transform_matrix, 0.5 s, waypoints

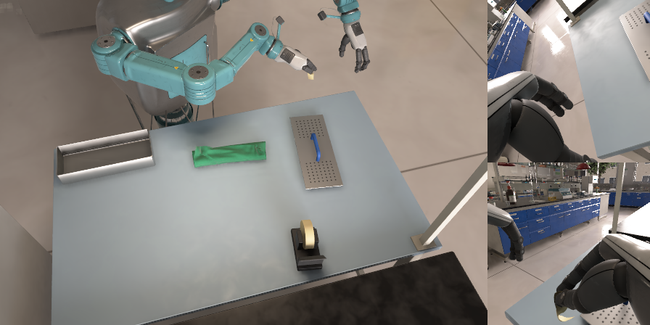R 521 239 981, 32 65 -69, 94 -28 17, 0, tips 12 41 125, 17 51 126, 6 45 63. L 592 362 972, 0 0 -100, -96 28 0, 72, tips 15 -3 124, 22 -90 126, 4 -91 126. Base. Camera 1059 -693 1935, -39 42 -82, 74 67 -1
right matrix: 0.081 0.945 0.318 0.521 0.710 -0.279 0.646 0.239 0.699 0.173 -0.694 0.981; gripper: 0.000; thumb: 0.012 0.041 0.125; index: 0.017 0.051 0.126; middle: 0.006 0.045 0.063
left matrix: -0.285 -0.959 -0.005 0.592 -0.959 0.285 0.002 0.362 0.000 0.005 -1.000 0.972; gripper: 0.072; thumb: 0.015 -0.003 0.124; index: 0.022 -0.090 0.126; middle: 0.004 -0.091 0.126
base: 0.000 0.000 0.000

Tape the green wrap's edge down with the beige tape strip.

right matrix: 0.078 0.944 0.321 0.520 0.715 -0.277 0.642 0.240 0.695 0.180 -0.697 0.981; thumb: 0.016 0.057 0.119; index: 0.020 0.035 0.118
left matrix: -0.284 -0.959 -0.002 0.591 -0.959 0.284 0.001 0.363 -0.001 0.002 -1.000 0.972
base: -0.093 -0.067 -0.282
